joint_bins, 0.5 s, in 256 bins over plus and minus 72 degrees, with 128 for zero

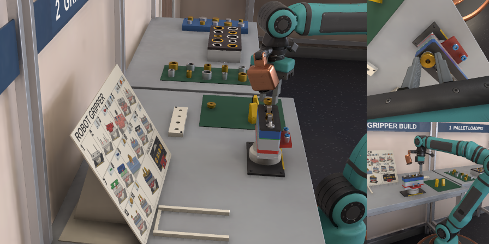R joints -8 -31 119 0 92 -44, 340 40 158, 0 0 -100, -79 62 0, 27. Camera 729 1506 798, -9 -90 -43, -100 9 3

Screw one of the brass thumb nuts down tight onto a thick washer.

128 128 128 128 128 233 1
